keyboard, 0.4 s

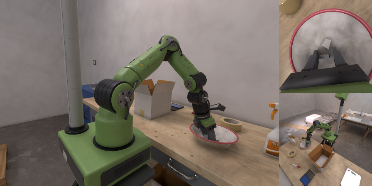R 350 336 609, 41 90 13, 17 6 -98, 47. Camera 361, 1 21 98, 100 -4 0

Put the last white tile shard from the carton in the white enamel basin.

> a1 r15 w1 z8
